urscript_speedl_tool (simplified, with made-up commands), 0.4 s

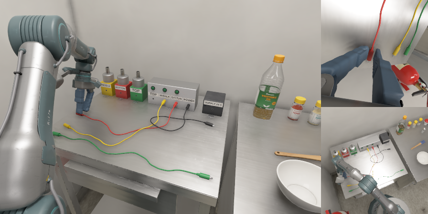R -361 454 744, -15 92 -35, -40 -38 -83, 17. Base. Camera 481, 0 50 86, 100 0 0

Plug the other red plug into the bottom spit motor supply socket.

speedl(in_tool([-0.002, -0.003, 0.036, 0.00, 0.01, -0.01]), a=5)
rq_move(219)
set_base([0.000, 0.000, 0.000])
